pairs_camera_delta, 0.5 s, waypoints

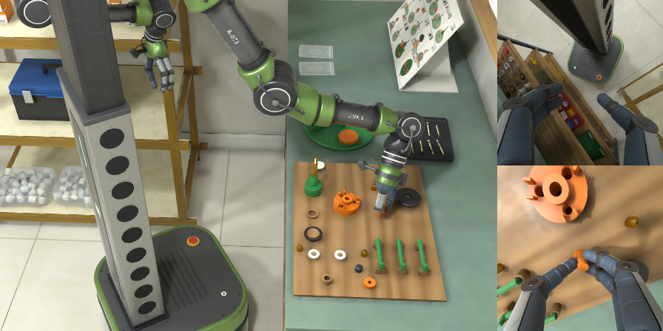R 351 107 1660, 0 72 69, 47 -61 63, 6, tips 0 -11 145, 12 13 147, -12 12 147. L -270 -245 1932, 10 93 35, -62 -21 75, 50, tips 0 34 145, 12 -33 146, -12 -33 146. Base. Camera 2118, -1 -72 -69

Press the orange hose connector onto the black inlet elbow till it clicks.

R: position x=+0 y=-12 z=-11 grip=-6 thumb thumb_x=+0 thumb_y=+10 thumb_z=-4 index index_x=+0 index_y=-9 index_z=-4 middle middle_x=+0 middle_y=-11 middle_z=-5 | L: position x=+0 y=+0 z=+0 grip=+1 thumb thumb_x=+0 thumb_y=+0 thumb_z=+0 index index_x=+0 index_y=-1 index_z=+0 middle middle_x=+0 middle_y=-1 middle_z=+0 | base forward=+0 left=+0 turn_left=+0.0
